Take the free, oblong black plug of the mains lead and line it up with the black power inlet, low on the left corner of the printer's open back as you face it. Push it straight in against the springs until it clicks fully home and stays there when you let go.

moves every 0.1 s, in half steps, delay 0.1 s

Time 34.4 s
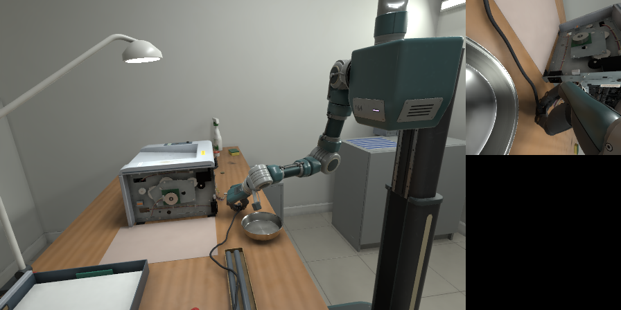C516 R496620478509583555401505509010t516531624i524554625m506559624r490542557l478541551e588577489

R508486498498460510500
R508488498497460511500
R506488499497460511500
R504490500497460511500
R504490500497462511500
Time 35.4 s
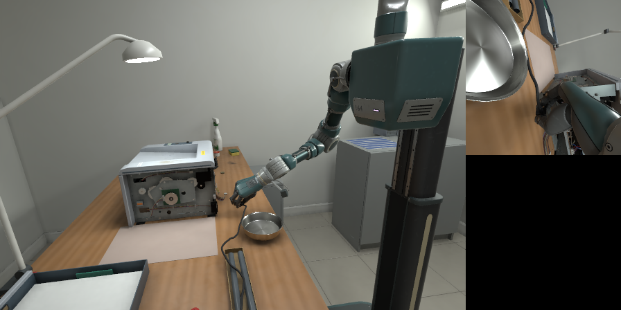C516 R496615477458582540418486444010t516532624i524555626m505559624r490543556l478542551e600563520

R503498501498460510500t504549469i492470483
R501498502499460512500
R498498501497460513500
R498498501497460511500
R498500501497460511500
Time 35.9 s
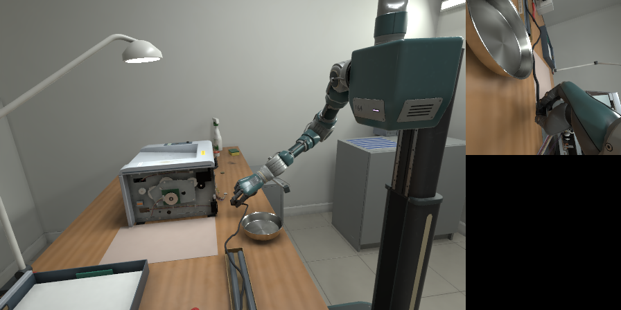C516 R495614477440577521444478420010t516532624i524555626m505559624r490543556l478542551e599553532

R496502500497460511500
R496502500497460511500
R496502500498460510500
R494502501499460512500
R493504499497460513500
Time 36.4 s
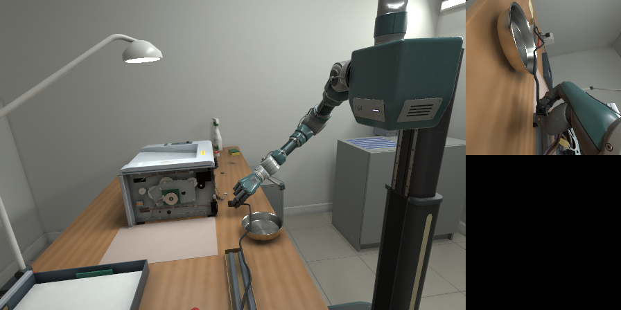C516 R493615476430571497476472407010t516532624i524555626m505559624r490543556l478542551e593546538

R491504500497460511500
R493504499497462508500
R494502501499466507500t503548470i492470482
R496502500499474507500
R496502500498482505500
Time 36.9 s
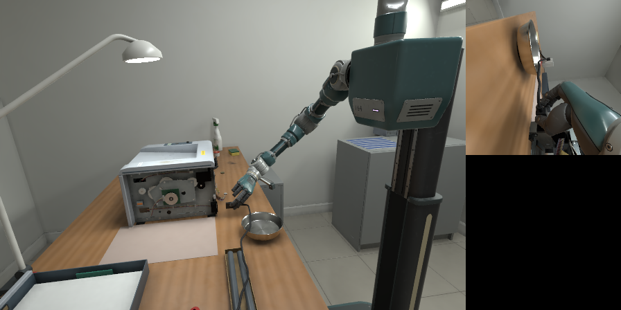C516 R491616476429565473508470405010t516532624i524555626m505559624r490543556l478542551e584544538

R499502498499488503500
hold
R502498499
R502498499
hold
